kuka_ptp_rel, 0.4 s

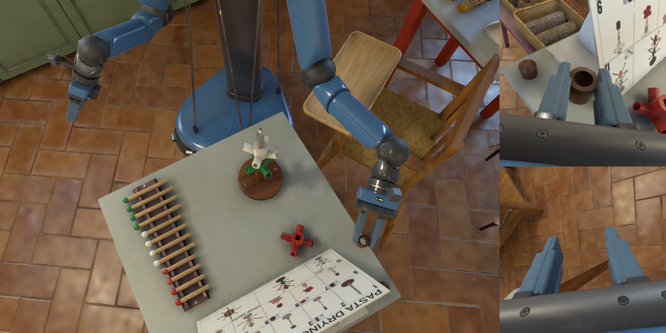R joints 7 -8 131 -20 -90 -111, 453 -338 879, 47 -40 -79, -88 -23 -41, 48. L joints 44 21 87 48 -64 128, 624 538 919, 90 -6 -43, -7 -100 -1, 29. Torso joints 613. Base. Camera 870 344 1859, -36 -12 -93, -27 96 -3

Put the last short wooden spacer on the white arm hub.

R: PTP_REL {A1 -0.02, A2 -0.04, A3 0.06, A4 -0.02, A5 -0.01, A6 0.01}
L: PTP_REL {A1 -0.82, A2 -1.83, A3 16.82, A4 1.25, A5 -17.74, A6 6.79}
L: GRIP(23.9)
